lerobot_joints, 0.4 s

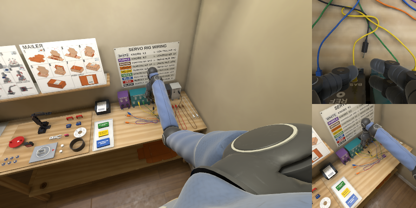R joints 33 10 19 70 -8 -105 -80, 886 -523 115, 0 0 -100, 40 92 0, 18, tips 0 -21 176, 15 19 178, -15 20 178. Torso joints 926. Base. Head -34 45. Camera 127 -51 943, 59 -39 -71, -55 -83 0
{"j1.pos": 33.1, "j2.pos": 10.2, "j3.pos": 18.7, "j4.pos": 70.4, "j5.pos": -8.3, "j6.pos": -104.5, "j7.pos": -79.8, "grip.pos": 12, "thumb_x.pos": 0.0, "thumb_y.pos": -21.0, "thumb_z.pos": 176.2, "index_x.pos": 15.2, "index_y.pos": 19.2, "index_z.pos": 178.3, "middle_x.pos": -15.2, "middle_y.pos": 19.7, "middle_z.pos": 177.9, "t1.pos": 925.6, "forward.pos": 0.0, "left.pos": 0.0, "turn_left.pos": 0.0, "pan.pos": -33.6, "tilt.pos": 44.9}

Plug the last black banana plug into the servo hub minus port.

{"j1.pos": 31.5, "j2.pos": 9.6, "j3.pos": 18.7, "j4.pos": 71.2, "j5.pos": -7.7, "j6.pos": -103.6, "j7.pos": -78.5, "grip.pos": 12, "thumb_x.pos": 0.0, "thumb_y.pos": -21.1, "thumb_z.pos": 176.2, "index_x.pos": 15.2, "index_y.pos": 19.3, "index_z.pos": 178.2, "middle_x.pos": -15.2, "middle_y.pos": 19.8, "middle_z.pos": 177.9, "t1.pos": 925.5, "forward.pos": 0.0, "left.pos": 0.0, "turn_left.pos": 0.0, "pan.pos": -33.4, "tilt.pos": 44.9}
